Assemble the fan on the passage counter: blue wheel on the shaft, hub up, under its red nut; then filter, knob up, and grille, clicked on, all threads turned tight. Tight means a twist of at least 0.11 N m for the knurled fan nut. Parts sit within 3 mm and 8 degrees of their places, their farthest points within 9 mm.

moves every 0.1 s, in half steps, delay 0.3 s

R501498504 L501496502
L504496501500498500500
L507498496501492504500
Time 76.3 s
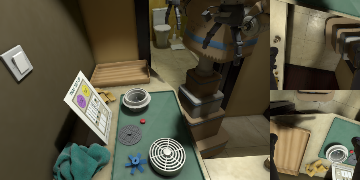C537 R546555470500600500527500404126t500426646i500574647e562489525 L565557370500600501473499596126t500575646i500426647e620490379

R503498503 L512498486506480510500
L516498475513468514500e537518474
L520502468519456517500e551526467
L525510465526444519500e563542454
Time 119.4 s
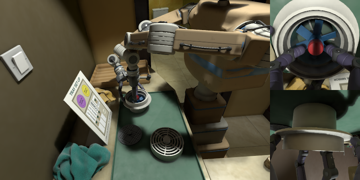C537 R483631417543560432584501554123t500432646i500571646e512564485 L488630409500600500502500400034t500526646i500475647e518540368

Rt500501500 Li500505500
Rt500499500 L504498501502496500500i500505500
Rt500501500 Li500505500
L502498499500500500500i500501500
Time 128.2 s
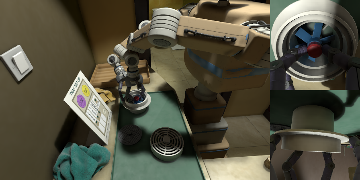C537 R483632418542560432584501554122t500431646i500569647e512565485 L488630407500600500401500485020t500518645i500482646e519533369

L500498502500614500500e500506508
L500498502500612500500e499508504
L502498500500612500500e499506504
L502498500500608500500e500504502
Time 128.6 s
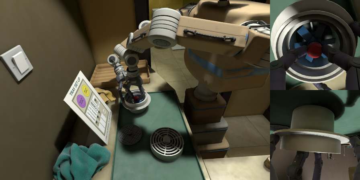C537 R483632418543560432584501554125t500429646i500570647e512565485 L488630407500600500424500565020t500518645i500482646e519533369

L501498502500590500500
Rt500500501 L501498502500566500500e500506502
L502498500502534500500
Rt500501500 L502498500502512500500
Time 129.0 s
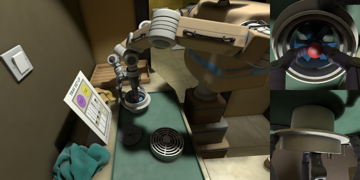C537 R483632418543560432584501554125t500429646i500570647e512565485 L488630407500600499486501599020t500518645i500482646e519533370

L502498500
hold
L504498501500502500500
L504498501500516500500
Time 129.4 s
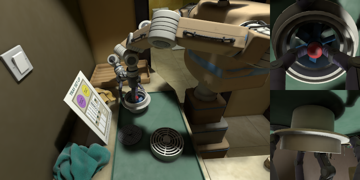C537 R483632418542560432584501554125t500429647i500570647e512565485 L487630407500600500517500599020t500518645i500482646e519534369

L501498502500528500500
L501498502500520500500
hold
L504496499502502500500t500491497i500516494
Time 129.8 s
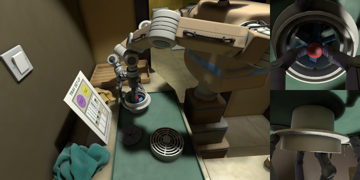C537 R483632418542560432584501554124t500430646i500570647e512565485 L488630407500600499525501597020t500518645i500481646e520533370

Rt500499500 L504496499t500495499i500510497
L504496499500500500500
Lt500495499i500508498
L504498501500496500500t500498499i500503499
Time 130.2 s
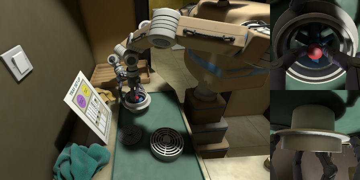C537 R483632417543560432584501554124t500430646i500570647e512564485 L487630408500600500531500595020t500519645i500482646e520533370

R505496503t500498500 L504496501500492500500t500501500i500499500
R502482509 L502494499500492500500t500503500i500498500
R496462517 L502490499500492500500t500505500i500496500
R493440529502502500500 L502476499t500506500i500494500
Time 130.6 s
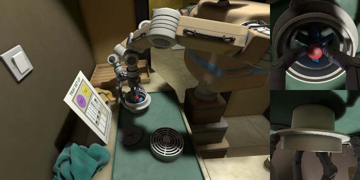C537 R483632417543560432584502554124t500430646i500570647e512564485 L487630408500600500529500596021t500519646i500481647e520533370

R497430538508504502500t500501500 L503460497t500501500i500499500
R511444548521510507500 L503450488500498500500
R528462556534518512500 L499448477500496500500
R538472563541522516500e518398562 L495462453500488500500
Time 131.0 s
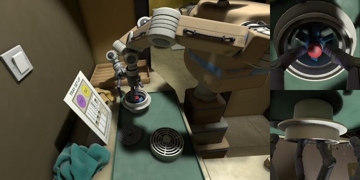C537 R481625421542560432585501553125t500428646i500570647e510558490 L487628408500600500524500597031t500524646i500476647e520532369

R542472566543522517500e524416553 L490480430500478500500
R544474566545522517500e526426535 L485494410500474500500
R544474566547524518500e529428517 L483504399500472500500
R534478554540520514500 L483510399500472500500
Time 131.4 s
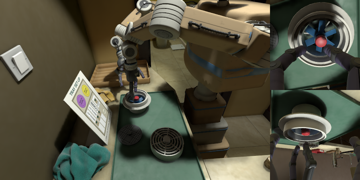C537 R486615435525580445592498540124t500429646i500570647e513531508 L486618401500600500518500598029t500523646i500477647e521524360

R527484540531514510500 L484510397500472500500
R517490523519506505500 L482516403500472500500
R508496508508502502500 L485526416500472500500
L489538436498474501500e494544466
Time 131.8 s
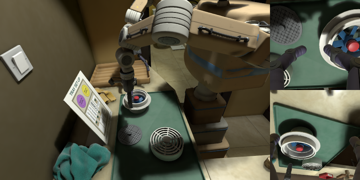C537 R493611449507595469597500523124t500429646i500570647e519518512 L482619380500600500497500600029t500523646i500477647e521525345

L494548457498476501500e491552477
L497548477500480500500e490550489
L500538490500486500500e494532501
L502522499e495520503
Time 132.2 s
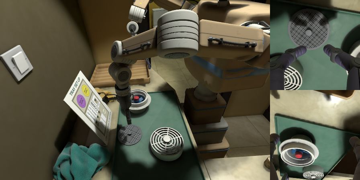C537 R494611451505596474598501521124t500429646i500570647e520517511 L478626363500600500477500597029t500523646i500477647e521533336

L504506501500498502500e497510505
hold
hold
L504496501500500500500
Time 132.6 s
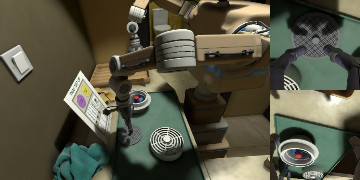C537 R494611451505597474598500522124t500429646i500570647e520517511 L478634361500600500469500595029t500523646i500477647e520538335

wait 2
R502498499 L503496503
hold
R502498499
hold
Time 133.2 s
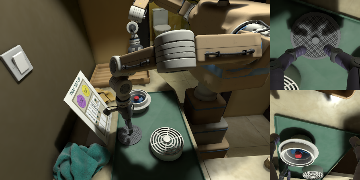C537 R494611451505596474598500522124t500429646i500570647e520517511 L478634361500600500468500595029t500523646i500477647e520538335

hold
L502510500
L502522500
L502530500
L502532500
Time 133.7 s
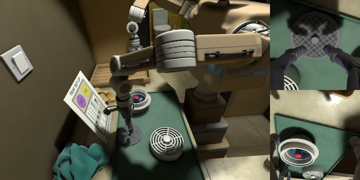C537 R494611451505596474598500522124t500429646i500570647e519517511 L478634361500600500468500595029t500523646i500477647e520537335

L502526499
L504518499
L504510501
L504506501t500495500i500505500
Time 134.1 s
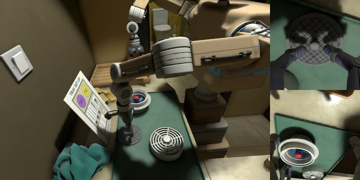C537 R494611451505596474598500522124t500429646i500570647e519517511 L478641361500600500468500595029t500523646i500477647e519542336

L502502500500496500500
L502498500500492500500t500495500i500505500
L502496500500490500500t500495500i500505500
L504496501500492500500t500495500i500505500
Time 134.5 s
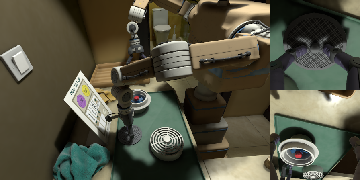C537 R494611451505596474598500522124t500429646i500570647e519517511 L478644361500600500467500594022t500519646i500480647e519544337

Lt500495500i500505500
L504498501500498500500t500499499i500504498
Lt500496498i500509497
Lt500492496i500513494
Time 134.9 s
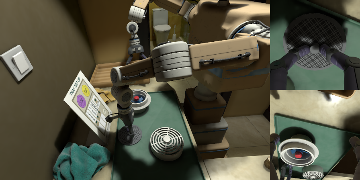C537 R494611451505596474598500522124t500429646i500570647e519517511 L478644361500600500462500593015t500515646i500484647e519545336

hold
L502496500t500491497i500513495
L502486500
L502466499
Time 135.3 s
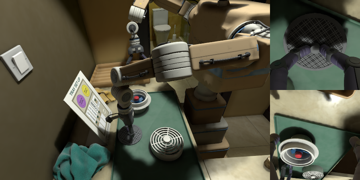C537 R494611451505596474598500522124t500429646i500570647e519517511 L478644361500600500461500592013t500515646i500486646e519545337

L504442501
L504422507
L508416518
L511420530
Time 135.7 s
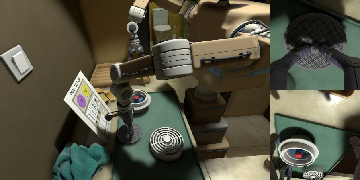C537 R494611451505596474598500522124t500429646i500570647e519517511 L478639361500600500462500592012t500515646i500485646e519543336

L514434545
L516448560
L519464575
L522478588
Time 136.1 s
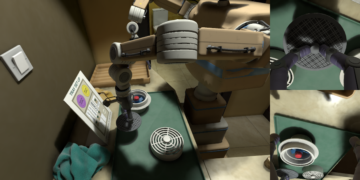C537 R494611451505596474598500522124t500429646i500570647e519517511 L479621367500600500461500592012t500515646i500485646e521530337

L524490596
L526496603
L526498603
L524502596
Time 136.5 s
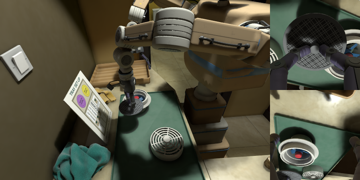C537 R494611451505596474598500522124t500429646i500570647e519517511 L484616386500600500462500592012t500515646i500485646e520528349

L520508571
L511516538
L505516514
L504508501
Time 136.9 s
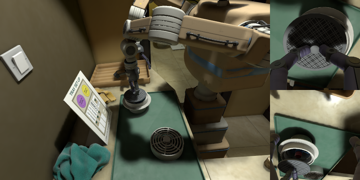C537 R494611451505596474598500522124t500429646i500570647e519517511 L488617404501600499462501592012t500515646i500485646e519529362

hold
hold
hold
hold
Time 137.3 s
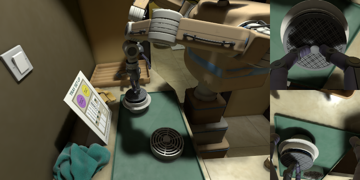C537 R494611451505596474598500522124t500429646i500570647e519517511 L489620408500600500461500592012t500515646i500485646e519532366

hold
L501498494
hold
L501498496
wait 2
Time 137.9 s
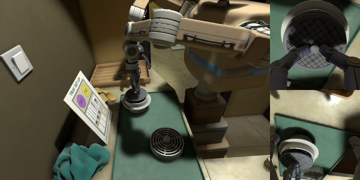C537 R494611451505596474598500522124t500429646i500570647e519517511 L488620407500600500461500592012t500515646i500485646e519532366

L506504499501500496500
L506510501504500491500
L504510501504500491500
L501510496503500495500
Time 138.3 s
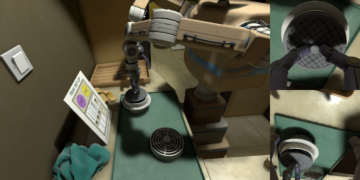C537 R494611451505596474598500522124t500429646i500570647e519517511 L488620407502600500462500592012t500515646i500485646e519532366

L499506496
L499502496
L500502498499500504500
L504504499496500507500
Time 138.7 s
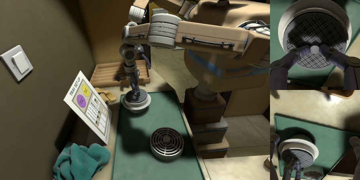C537 R494611451505596474598500522124t500429646i500570647e519517511 L488623407506600503461500592012t500515646i500485646e519534367

L504504499496500509500
L504504499498500510500
hold
hold
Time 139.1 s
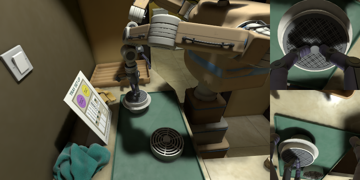C537 R494611451505596474598500522124t500429646i500570647e519517511 L488624407502600501462500592012t500515646i500485646e518535367

hold
L502500499498496500500t500496498i500506498
L502498499498492500500t500501500i500501500
L503496497500490500500t500502500i500498500
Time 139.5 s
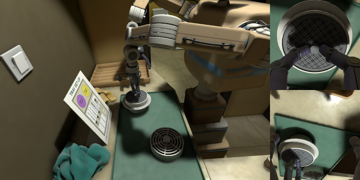C537 R494611451505596474598500522124t500429646i500570647e519517511 L488624407500600500462500592012t500515646i500485646e518535366

L505492497502492500500t500504500i500496500
L505478497500496500500t500507500i500493500
L506462493t500504500i500496500
L514462475t500507500i500493500e507464473
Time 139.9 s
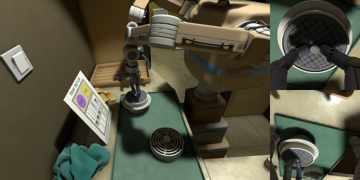C537 R494611451505596474598500522124t500429646i500570647e519517511 L488624407500600500456500590016t500517646i500484647e518535366

L527472449500502500500e506462442
L539484425500504500500e505474419
L544496412500506498500t500501500e506488407
L548502405500506498500e512494402
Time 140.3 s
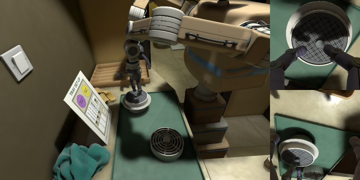C537 R494611451505596474598500522124t500429646i500570647e519517511 L490618404499600499456500590031t500524646i500477647e519530363

L547502407500506498500
L547502407
L547502407498504500500
L547502409498506500500
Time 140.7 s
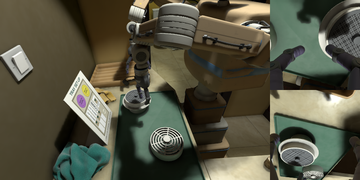C537 R494611451505596474598500522124t500429646i500570647e519517511 L500617382499600500460499592035t500526646i500474647e523525337

L547502407499506498500
L545502408499506498500
L547504410498506500500e556508423
L539512423500506500500e552510439
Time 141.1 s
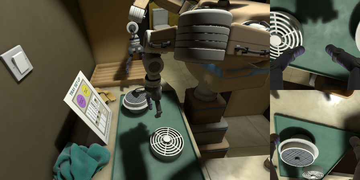C537 R494611451505596474598500522124t500429646i500570647e519517511 L509618365499600500463499593036t500526646i500474647e528526322

L531522442e538518456
R501498502 L518526467498502500500
L509524490498502500500
L502514500
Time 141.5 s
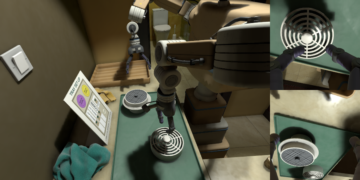C537 R494611450505596474598500522124t500429646i500570647e519517511 L518621345499600501467499594036t500526646i500474647e543529303

hold
hold
hold
hold
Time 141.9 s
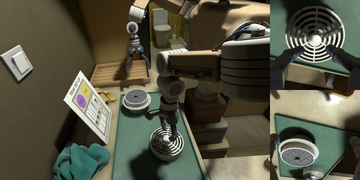C537 R494611451505596474598500522124t500429646i500570647e519517511 L519625343500600500468500595036t500526646i500474647e543531302

hold
L501498504
hold
L503496505
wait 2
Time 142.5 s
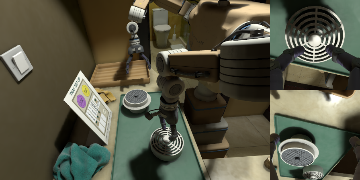C537 R494611451505596474598500522124t500429646i500570647e519517511 L518625344500600500468500595036t500526646i500474647e542531302

L502510500
L500524500
L500530500
L500530500
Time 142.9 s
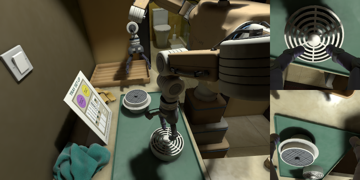C537 R494611451505596474598500522124t500429646i500570647e519517511 L519625344500600500468500595036t500526646i500474647e542531302

L502526500
L504518501
L502510500
L502506500t500495500i500505500
